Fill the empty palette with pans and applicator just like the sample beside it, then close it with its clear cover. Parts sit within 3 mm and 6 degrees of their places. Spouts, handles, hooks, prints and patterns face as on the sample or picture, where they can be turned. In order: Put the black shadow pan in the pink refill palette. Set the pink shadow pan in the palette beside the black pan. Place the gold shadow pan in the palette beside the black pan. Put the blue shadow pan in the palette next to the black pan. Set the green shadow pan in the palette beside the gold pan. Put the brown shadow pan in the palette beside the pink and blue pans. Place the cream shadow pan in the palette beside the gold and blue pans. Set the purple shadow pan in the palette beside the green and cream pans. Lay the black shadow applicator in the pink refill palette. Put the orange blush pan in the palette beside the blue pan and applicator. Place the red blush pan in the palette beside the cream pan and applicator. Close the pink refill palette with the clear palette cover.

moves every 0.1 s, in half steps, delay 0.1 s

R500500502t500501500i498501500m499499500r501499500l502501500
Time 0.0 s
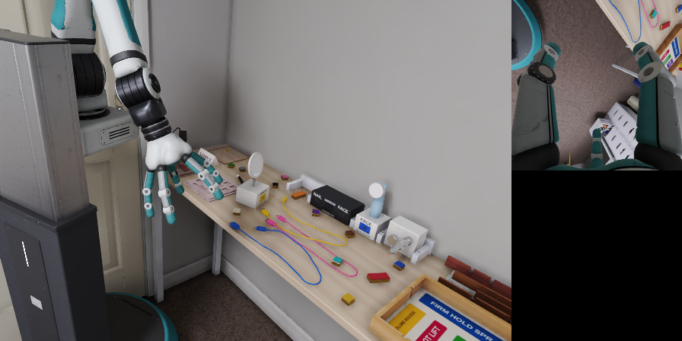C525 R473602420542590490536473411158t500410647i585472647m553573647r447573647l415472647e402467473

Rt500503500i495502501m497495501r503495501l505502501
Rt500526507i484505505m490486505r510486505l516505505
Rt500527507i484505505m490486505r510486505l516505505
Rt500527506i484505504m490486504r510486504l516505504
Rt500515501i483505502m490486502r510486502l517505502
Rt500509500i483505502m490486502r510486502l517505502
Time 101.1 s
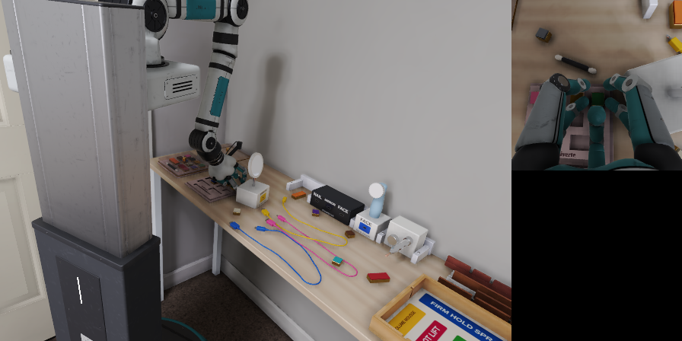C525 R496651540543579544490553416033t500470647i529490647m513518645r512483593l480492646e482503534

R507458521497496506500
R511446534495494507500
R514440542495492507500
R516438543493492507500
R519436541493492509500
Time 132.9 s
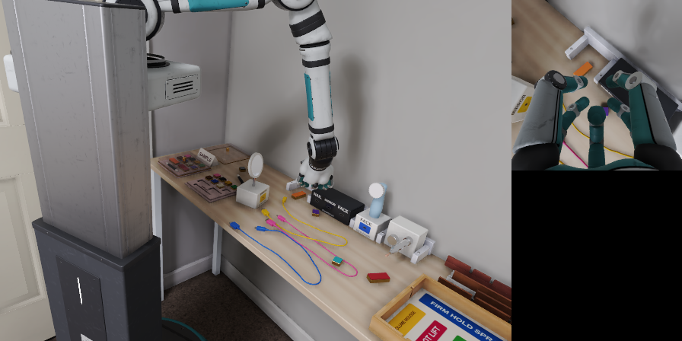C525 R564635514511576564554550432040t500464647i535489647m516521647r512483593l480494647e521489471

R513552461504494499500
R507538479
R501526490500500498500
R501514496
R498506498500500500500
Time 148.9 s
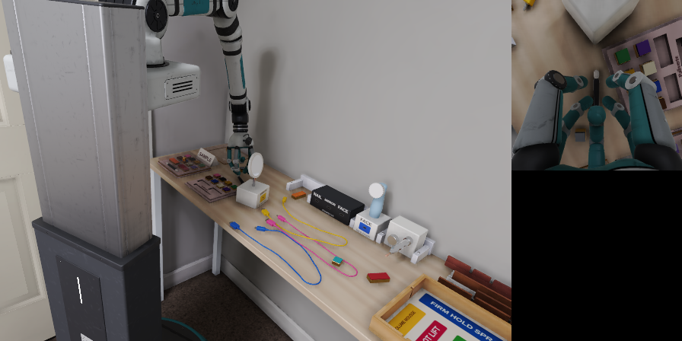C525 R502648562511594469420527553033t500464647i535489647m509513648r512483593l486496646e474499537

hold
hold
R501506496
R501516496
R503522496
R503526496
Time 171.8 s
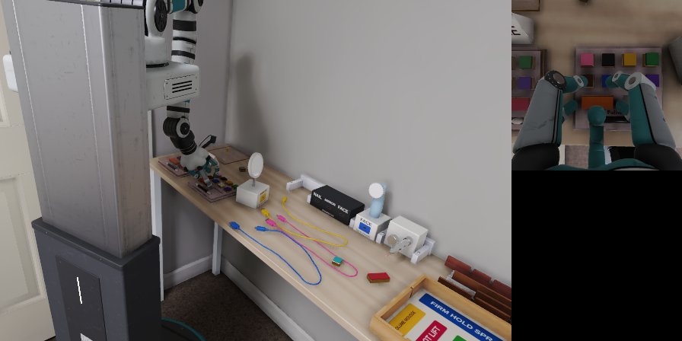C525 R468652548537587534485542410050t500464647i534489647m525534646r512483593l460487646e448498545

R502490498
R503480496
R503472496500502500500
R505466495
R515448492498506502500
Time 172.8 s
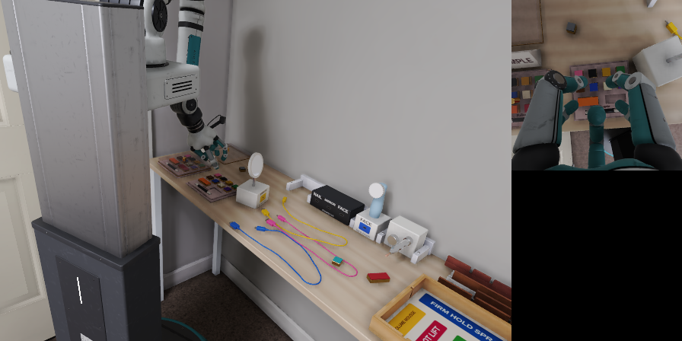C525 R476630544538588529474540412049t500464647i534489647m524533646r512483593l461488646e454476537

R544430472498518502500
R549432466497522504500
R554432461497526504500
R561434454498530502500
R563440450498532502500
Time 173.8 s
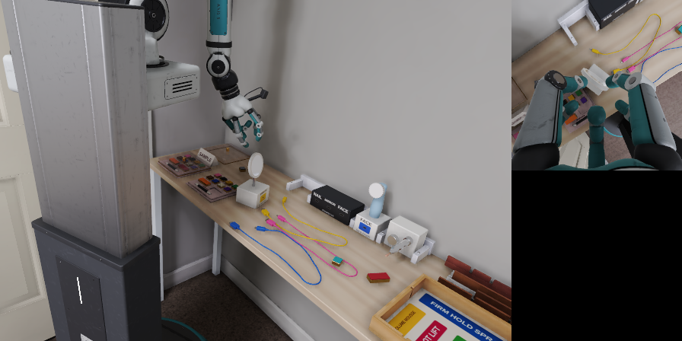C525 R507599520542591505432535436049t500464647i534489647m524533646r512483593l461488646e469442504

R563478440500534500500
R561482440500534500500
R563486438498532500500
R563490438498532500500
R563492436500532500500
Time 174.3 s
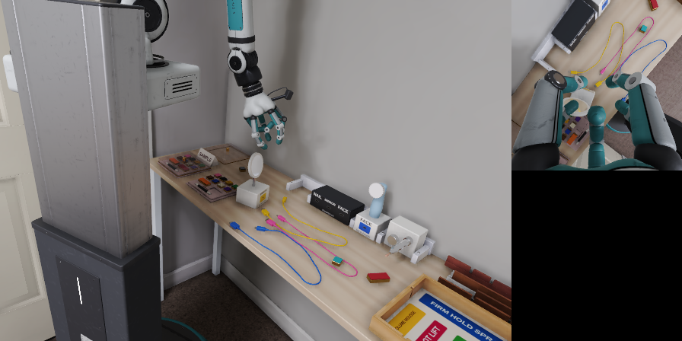C525 R524594504541591492415534459049t500464647i534489647m524533646r512483593l461488646e476439492

R566496434500532500500
R568500431500534502500
R570502429500534502500
R573506427500534500500
R575510426500534500500
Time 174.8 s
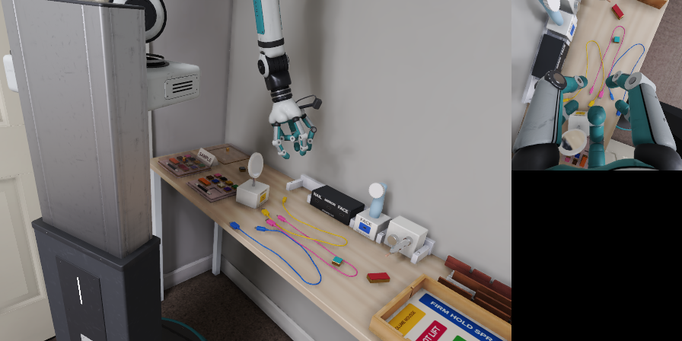C525 R542594486535592481406533487049t500464647i534489647m524533646r512483593l461488646e485441483

R577514426500534502500
R577516426500536502500
R577522426500536502500
R575526426502534500500
R575530427502532500500
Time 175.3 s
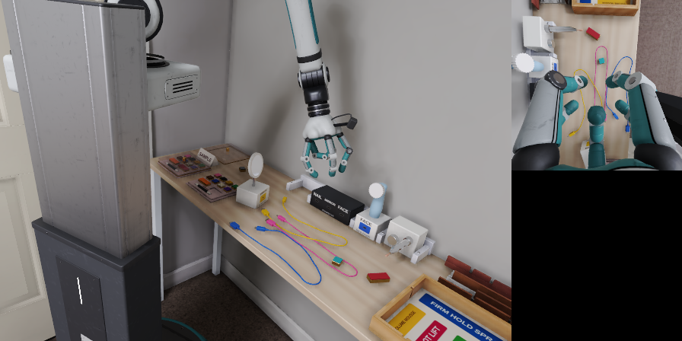C525 R563599466525592471407531519049t500464647i534489647m524533646r512483593l461488646e499450474

R572534429502532502500
R570540433504530503500
R567544437504528501500
R561548440502526500500
R554552445502524500500
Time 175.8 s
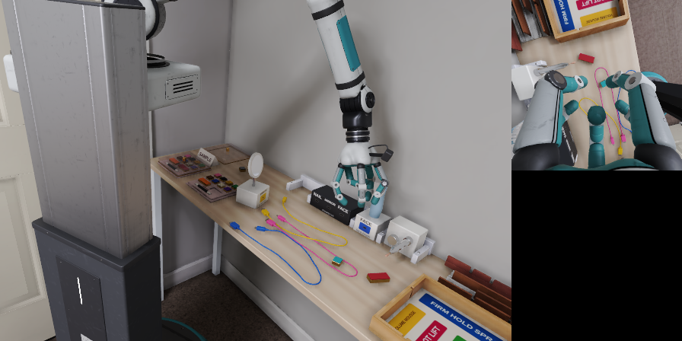C525 R582611447514594469415527545049t500464647i534489647m524533646r512483593l461488646e513467464

R547556450502520498500
R543558453502518498500
R538560459502514500500
R533562464502512500500
R527564467502512498500
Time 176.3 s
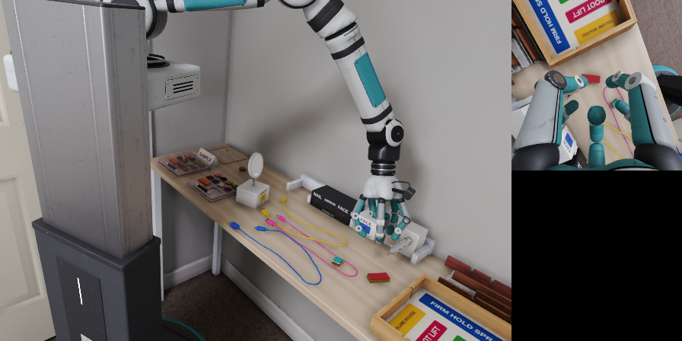C525 R594627435507595469424525560049t500464647i534489647m524533646r512483593l461488646e522488456

R522564473502510498500
R515560480500506498500
R508552487500504498500
R505540493
R503526496
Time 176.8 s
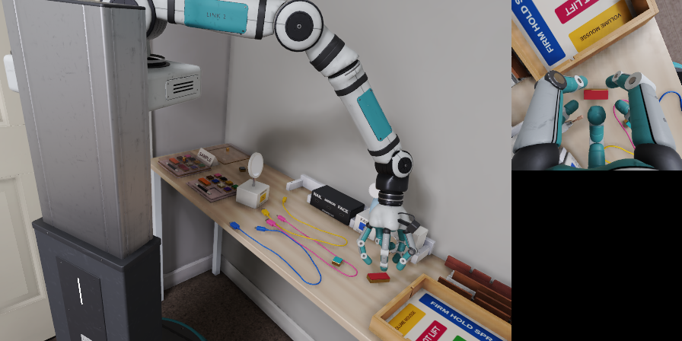C525 R599643429505595470429525565049t500464647i534489647m524533646r512483593l461488646e525509453

R498514500
R498504500
hold
R498498500
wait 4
R496498501
R494498503
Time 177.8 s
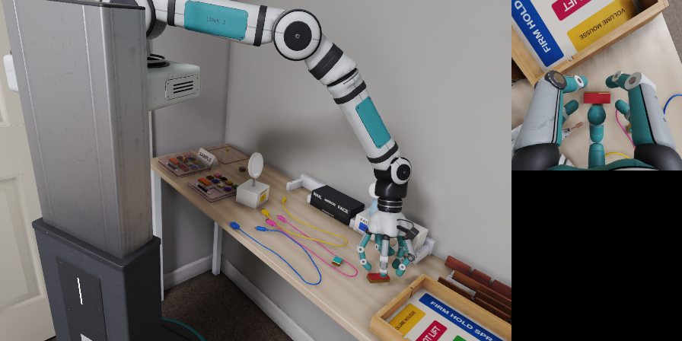C525 R599646429506595470429525565049t500464647i534489647m524533646r512483593l461488646e525514452

R496496501
R498496500
hold
R498500500
R498508498
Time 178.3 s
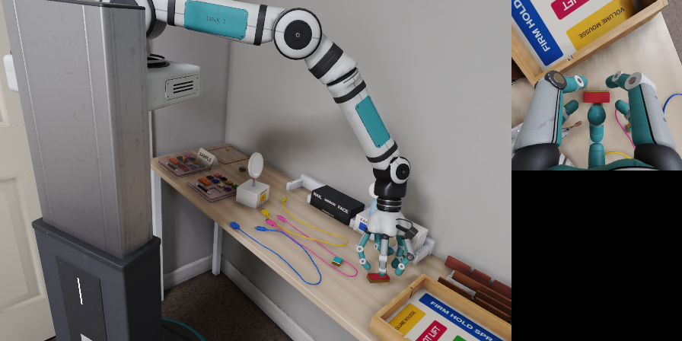C525 R599646429506595470428525565049t500464647i534489647m524533646r512483593l461488646e525513452

R496518497
R496526497
R500528498
R498524498
R498516500
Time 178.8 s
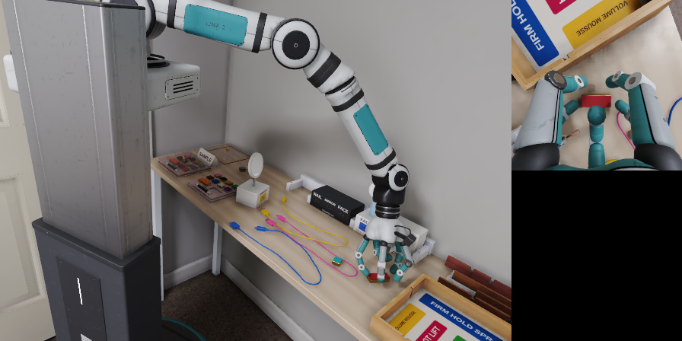C525 R599652428505595470428525565049t500464647i534489647m524533646r512483593l461488646e524519452

R498506500
hold
R498498500
hold
Rm496495501l506502501
hold
Rl505501500
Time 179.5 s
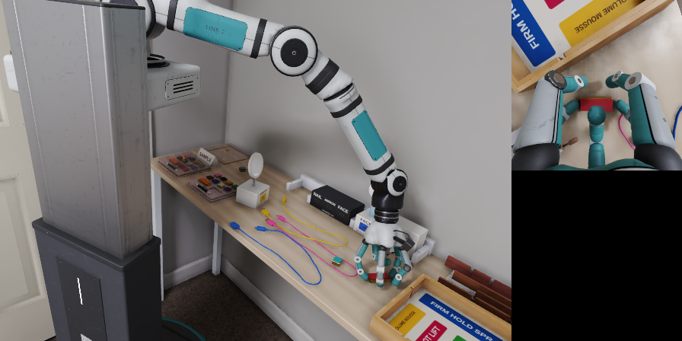C525 R599654428506595470428525565049t500464647i534489647m524532646r512483593l462488646e524522452

hold
Rm498497499l503501499
Rm497496498l505502499
Rm496495497l506503498
Rm495495497l507503498
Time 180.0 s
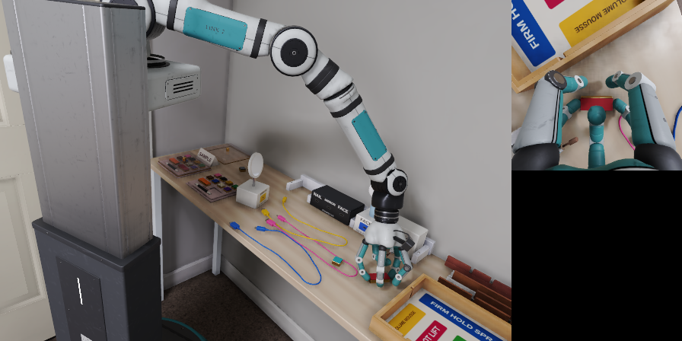C525 R599654428506595470428525565046t500464647i534489647m521529647r512483593l466489647e524522452

Rm494496497l507504497
Rl508505497
hold
hold
R498490500
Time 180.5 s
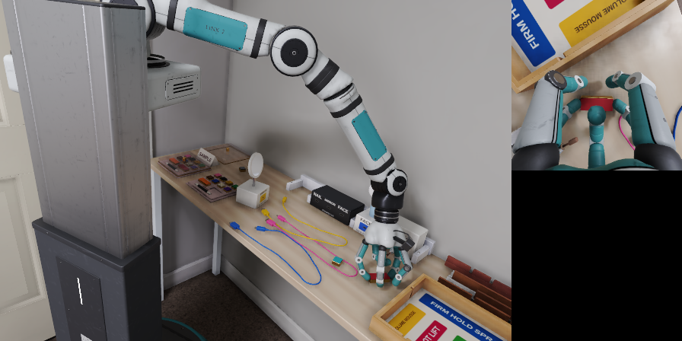C525 R599654428506595470428525565046t500464647i534489647m521528646r512483593l467489647e524522452

R496480501500502500500
R492464503
R487450506500502500500
R476440515500506500500
R463438523498508500500
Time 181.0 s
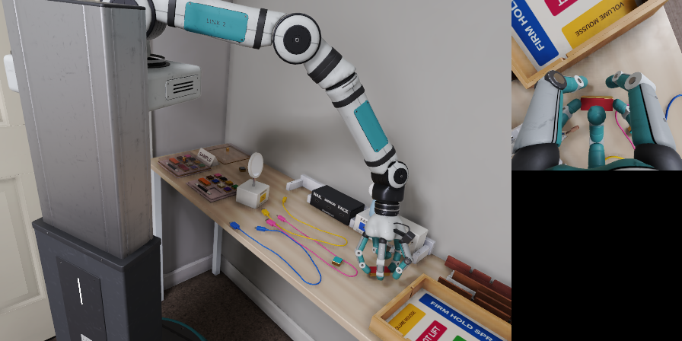C525 R598648429505595470429525566046t500464647i534489647m521529646r512483593l467489647e525514452

R449444531498510502500
R438450538498510502500
R431456547500510502500
R428458557500506500500
R425460564
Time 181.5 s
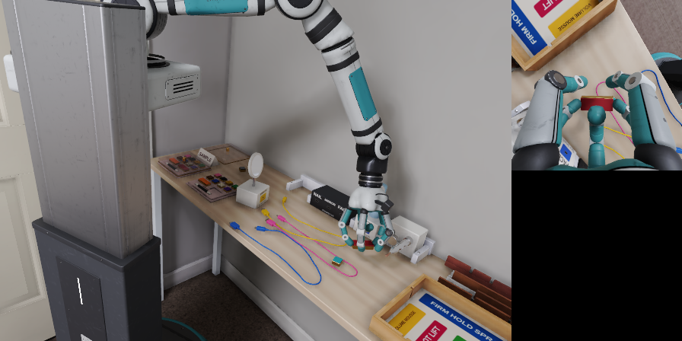C525 R584634438503595468435526572046t500464647i534489647m521529646r512483593l467489647e523492458

R421462572498496502500
R419466574498490502500
R419468574498484500500
R419468572500476500500
R417466571500470502500
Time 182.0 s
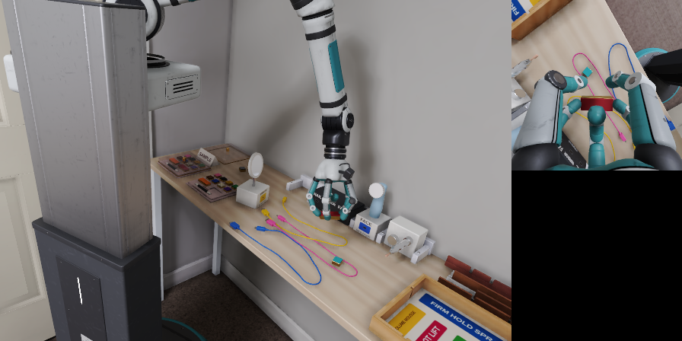C525 R564624457505594467431528567046t500464647i534489647m521529646r512483593l467489647e516474471

R417464571500464502500
R416462569500460500500
R416460567502456500500
R418460567502452500500
R420458568502450500500
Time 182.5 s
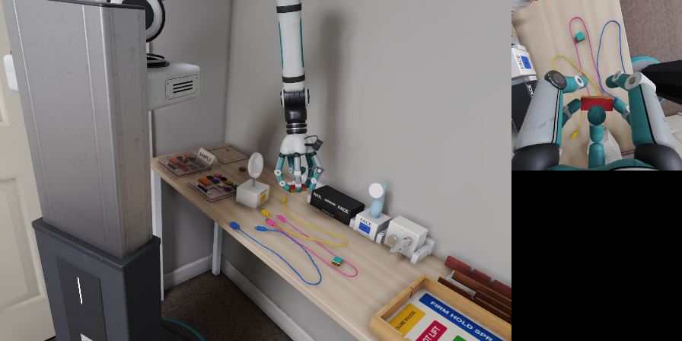C525 R542615477517594470412528539046t500464647i534489647m521529646r512483593l467489647e503459484

R422458566502450502500
R428458567502450502500
R432460567504448503500
R432464569503446505500
R432468569501446504500
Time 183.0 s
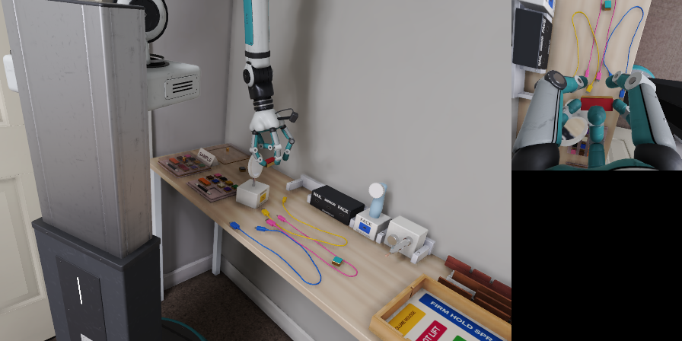C525 R523604496528594482404527495046t500464647i534489647m521529646r512483593l467489647e485446493

R434476568502442502500
R434486568504440503500
R435498564502440502500
R436508558502440502500
R441516550502442502500
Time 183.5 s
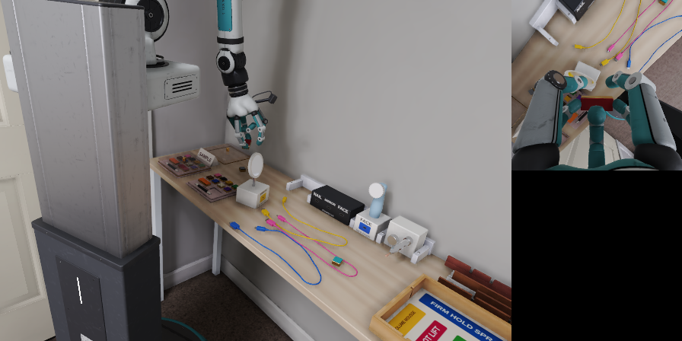C525 R505599516531595499420525446046t500464647i534489647m521529646r512483593l467489647e471440499

R446524543502448502500
R450538540502450500500
R453550536502452500500
R457560530502460500500
R467566522502468500500
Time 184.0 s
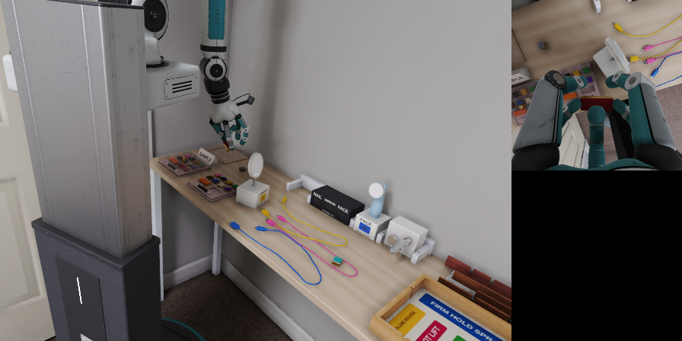C525 R490608528527595514455525414046t500464647i534489647m521529646r512483593l467489647e468447511

R476568515502474500500
R481568509502480502500
R487570508502486500500
R491572505502490500500
R492574503502492500500
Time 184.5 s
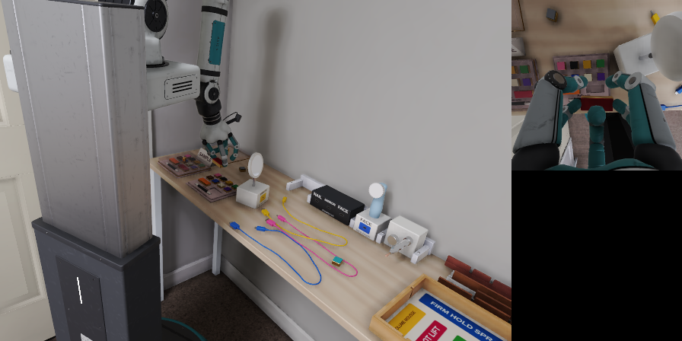C525 R483627534523595520476526406046t500464647i534489647m521529646r512483593l467489647e471465526

R494572501500494500500
R496566499500496500500
R498558500
R500544498502498500500
R501528496
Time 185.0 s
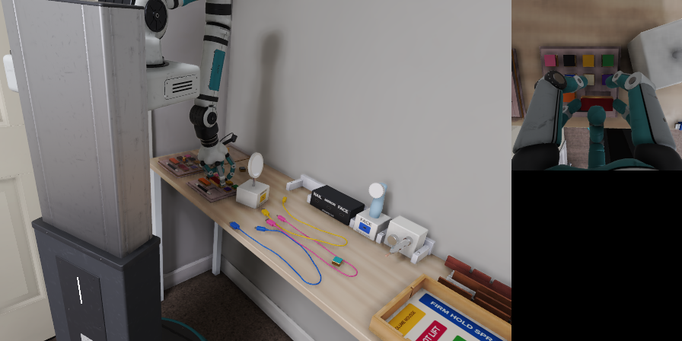C525 R481646535522595521480526405046t500464647i534489647m521529646r512483593l467489647e474485534

R501514496
R500506498
hold
hold
hold
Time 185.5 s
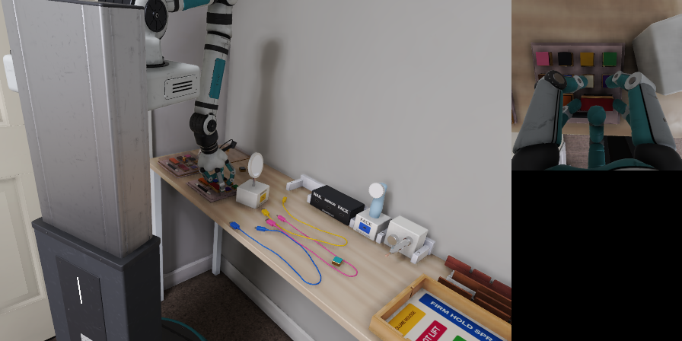C525 R482650534522595522481526405046t500464647i534489647m521529646r512483593l467489647e475490535

hold
hold
R503498496
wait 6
R500502498498500500500
R500504498
R500506498
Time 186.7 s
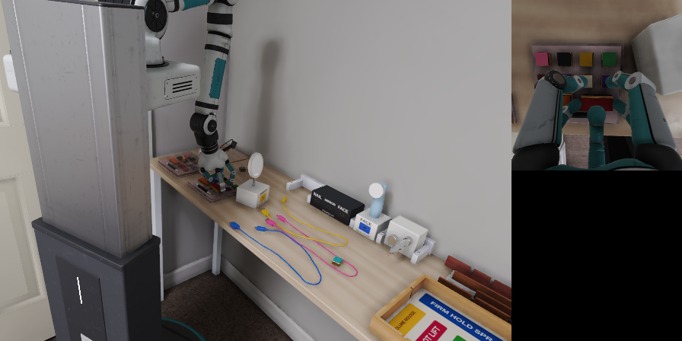C525 R482650534522595521481526405046t500464647i534489647m521529646r512483593l467489647e476490535

R502506498500498498500
R502506498
R500504498
hold
R500500498
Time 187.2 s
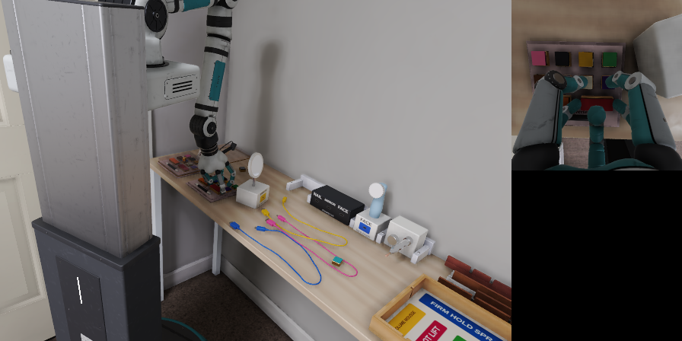C525 R482652534522595521482525405046t500464647i534489647m521529646r512483593l467489647e475492535

hold
hold
hold
Rm504506500l497499500
Rm506508500l495498500
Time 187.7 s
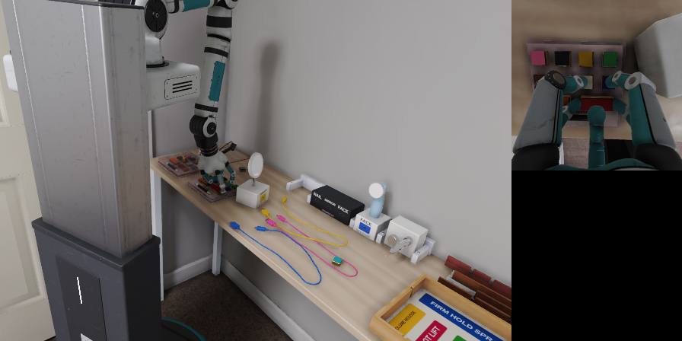C525 R482652534522595521482525405046t500464647i534489647m521529646r512483593l467489647e475492535

Rl493498500
Rm503503500l496499500
Rm499499500l499500500
Rl502501500
Rm498497501
hold
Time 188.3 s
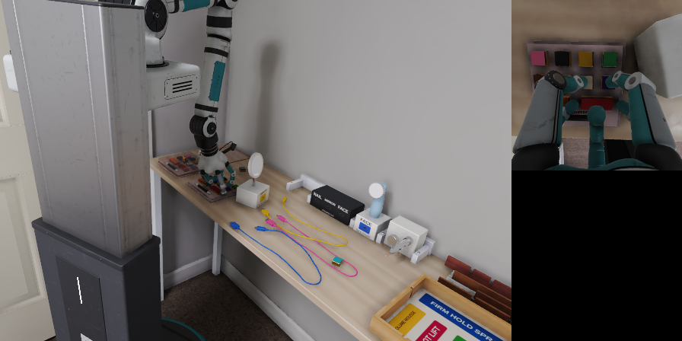C525 R482652534522595521482525405051t500464647i534489647m525535646r512483593l462488647e475492535

hold
R500490498
R500482500
R500478512498502500500
R500478528498504500500
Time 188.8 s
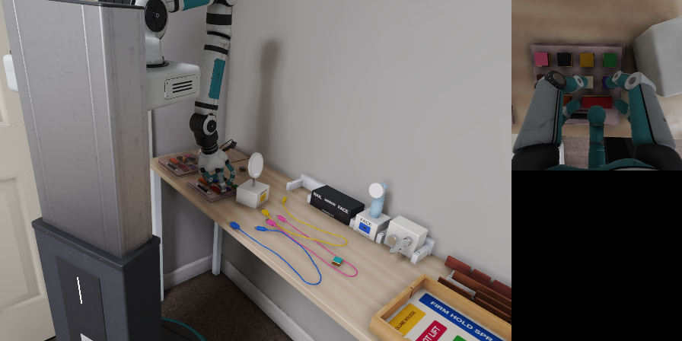C525 R482650535522595521482525405049t500464647i534489647m524533647r512483593l463488647e475490535

R500478561500508500500
R502478587500510500500
R502480599500512500500
R501482599500512500500
R500484589500510502500
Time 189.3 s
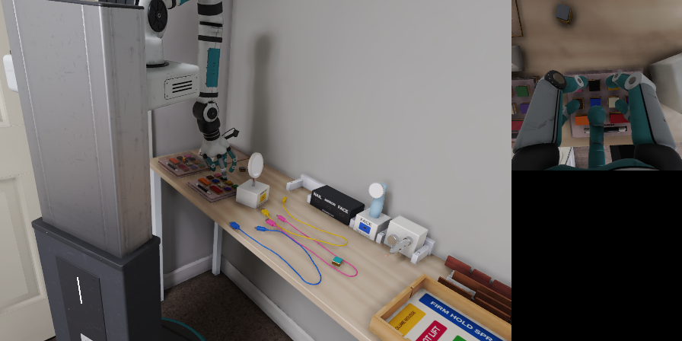C525 R482645555524595518474525407049t500464647i534489647m524533647r512483593l463488647e466484537

R501488579500508502500
R501490567500508500500
R500492557500508500500
R501492549502506500500
R502494545502506500500
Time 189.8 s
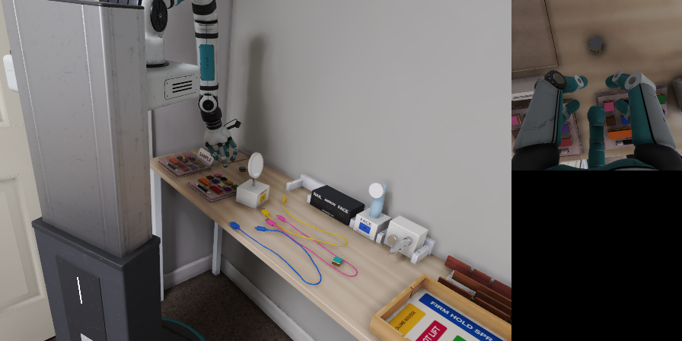C525 R482642575525596516467524409049t500464647i534489647m524533647r512483593l463488647e460484539

R502494545500506500500
R502494547500506500500
R501494549500506500500
R501494553500506500500
R500494561500508500500
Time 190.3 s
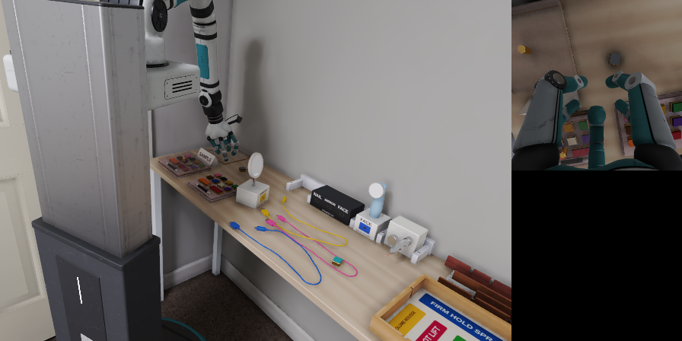C525 R482641588526595515462524411049t500464647i534489647m524533647r512483593l463488647e457487541

R501492569500510500500
R502494575500510500500
R502494577500508500500
R500496573500508502500
R501496569502508502500
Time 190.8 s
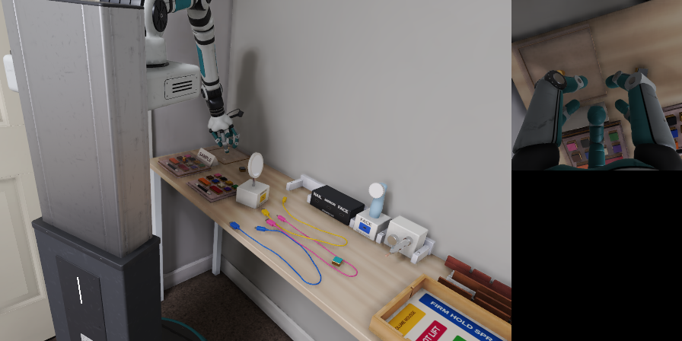C525 R483640608527596512455523414049t500464647i534489647m524533647r512483593l463488647e454495543

R501498563502508500500
R500500557502508500500
R500502546500506500500
R501504536
R501504524502502498500
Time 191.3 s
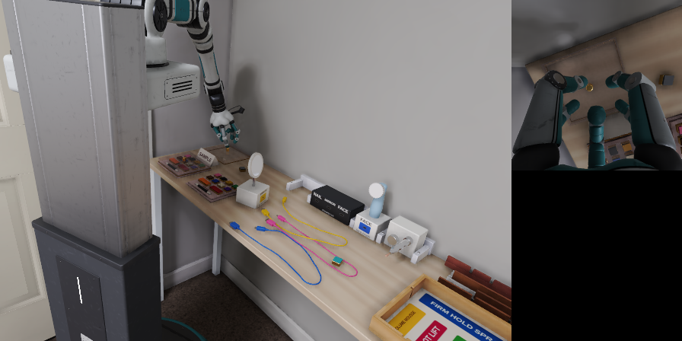C525 R483641624527596510449523417049t500464647i534489647m524533647r512483593l463488647e453508545

R502504512
R501502504502502500500
R502500500
R500500498500500500500
hold
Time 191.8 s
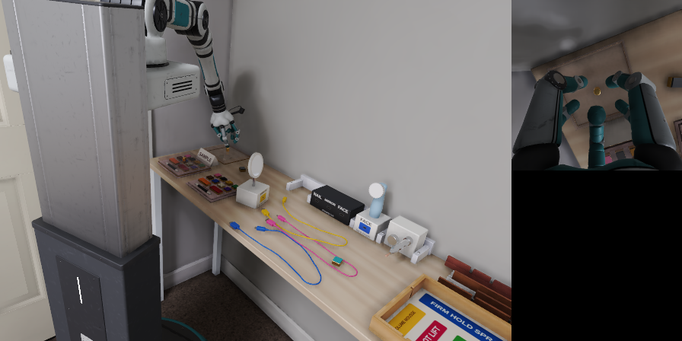C525 R483642627527596510448524418049t500464647i534489647m524533647r512483593l463488647e452514545

hold
hold
R503498496t500504500i496501500m497497500r478531551l503501500
R503500496t500508500i492502500m495494500r475535554l507502500
R503502496t500510500i489503500m493491500r476533544l510503500
R502504498t500511500i492503500m493490500l511503500
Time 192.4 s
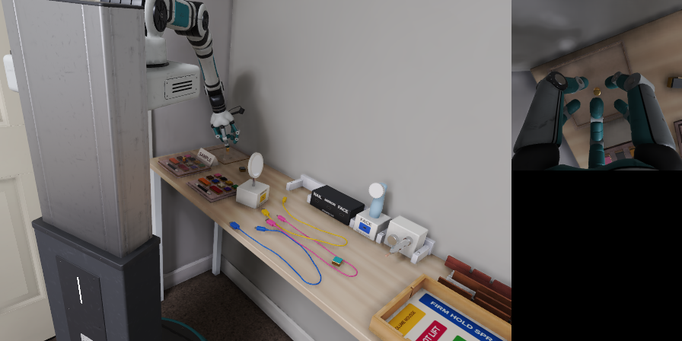C525 R483643627528596510448524418032t500467647i532490647m522530647r501499632l466489647e452514545

R502506498t500506500i494502500m493490500l511503500
R503510496t500504500i496502499m496495499l505502500
R503514496l501501499
R503518496m498498500l502501500
R501518496t500501500m499498500
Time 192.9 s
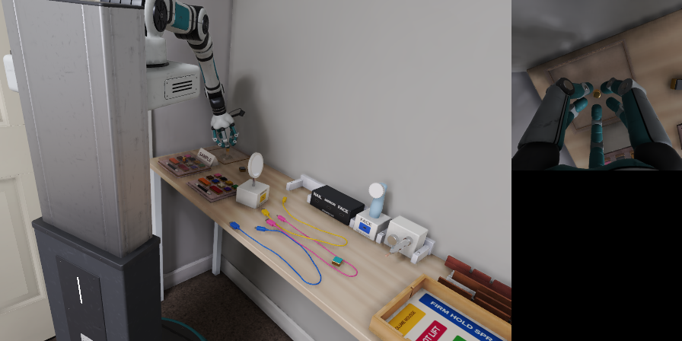C525 R483645627528596510448524418030t500477647i522493647m514520647r487517647l477493647e452518545

R500516498i499500500
R500514498
R500508498
hold
R503500496
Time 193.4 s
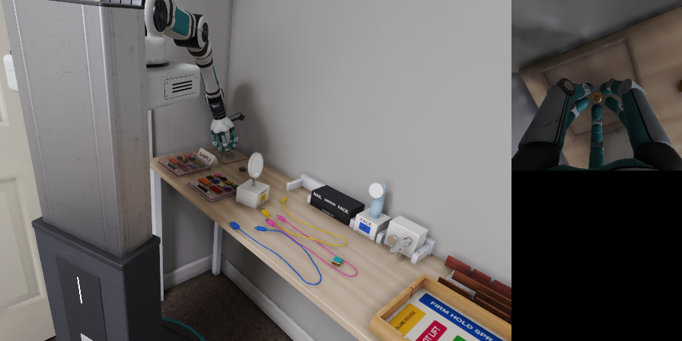C525 R483650627528596510448524418027t500478647i521493647m513518647r488517646l479493647e452523544

Rr499502501
hold
Rt500502500i499500500m499498500r500500501l502501500
Rt500506500i495502500m497496500r502497501l506502500
Rt500509500i492503500m495493500r504494501l509503500
Rt500506500i490503500m495494500r503497501l506502500
Rt500506499i495502499r503496500l506502499
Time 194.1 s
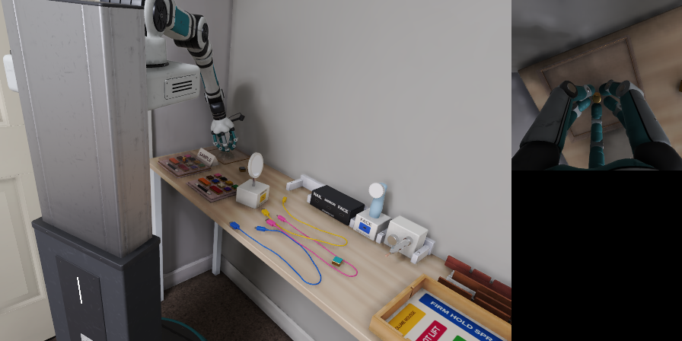C525 R483650627527596510448524418019t500483647i518494647m511515647r490513646l483495647e452523544

Rt500502499i498500499m499499499r501499499l502501499
Rt500509495i489503493m493490493r508490493l513504493
Rt500516489i479507485m487482484r514481484l522507484
Rt500519488i475508482m485479482r516478481l526508481
Rr515479482l524508482
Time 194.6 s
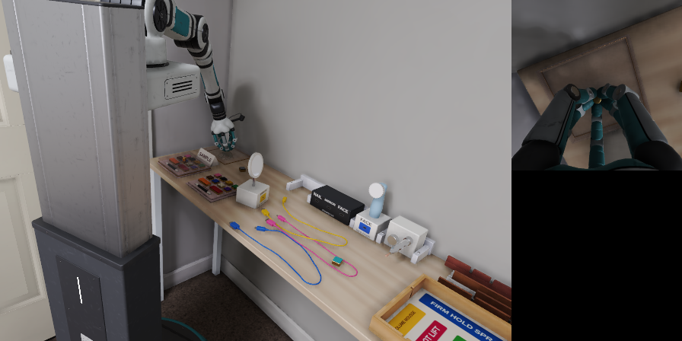C525 R484650627527596510448524418009t500488646i512496646m508510645r493510646l489496646e452523544

Rt500519487i474508480m484479481r516478480l525508480
Rt500520487r516477480l526508480
hold
R500496498m484478480
R501490496
R501480496
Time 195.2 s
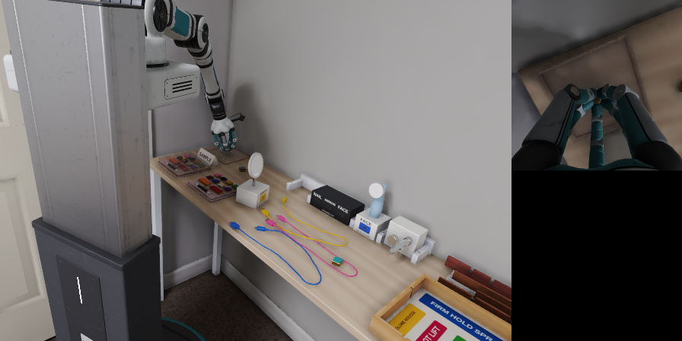C525 R484650627527596510448524418009t500488646i512496645m508510645r493510645l489497646e452523544

R499464494
R499452490
R500440484
R500438474
R499440464
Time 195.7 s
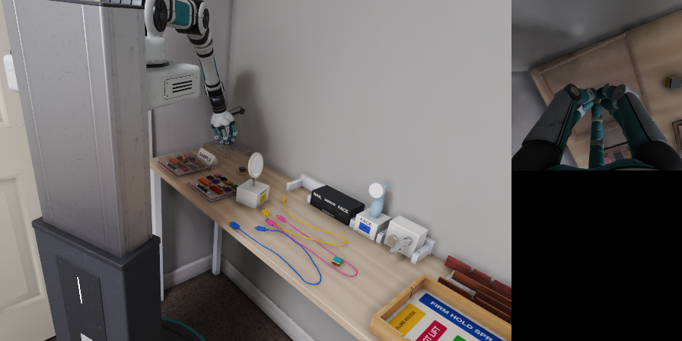C525 R483641625528596510448524418008t500488646i512496645m508510645r493510645l489497646e453511545

R498446455
R497454447
R498464439
R498474429
R496480423
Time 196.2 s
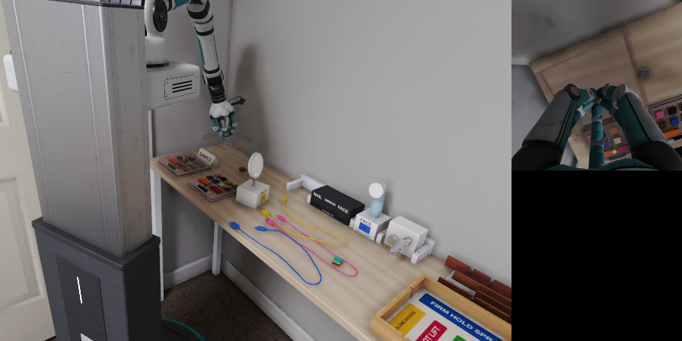C525 R483628613528596510448524418008t500488646i512496645m508510645r493510645l489497646e453489542

R496490415
R497498407498502502500
R496506400
R496510398i475509481m484479481r516476479
R495516404
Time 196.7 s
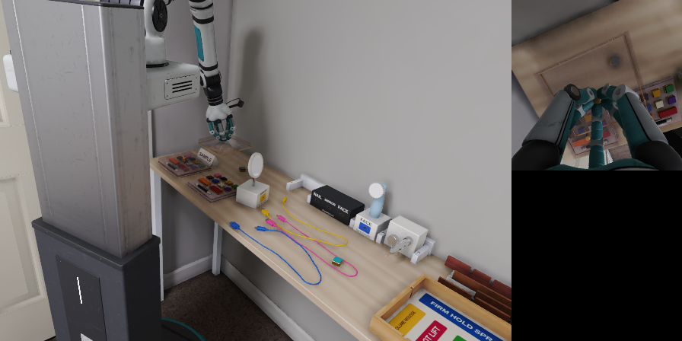C525 R481626590527596510447523418008t500488646i512496645m508510645r493510645l489497646e454476538

R496518415
R496520423
R496520429500502500500
R497522433
R497522435
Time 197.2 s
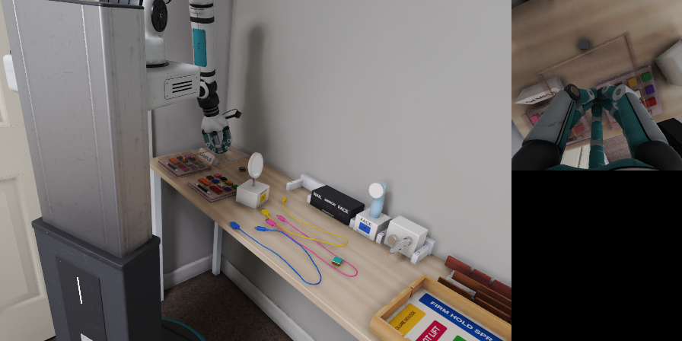C525 R480631568527596509447523418008t500488646i512496645m508510645r493510645l489497646e456473536

R497526433
R497528431
R497532431500502500500
R497534437
R496530453
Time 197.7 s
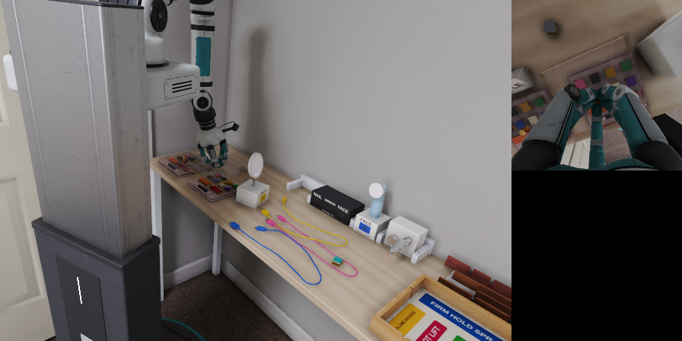C525 R479639551527596509446523419008t500488646i512496645m508510645r493510645l489497646e460478537

R498522469
R500512482
R501506492
hold
hold
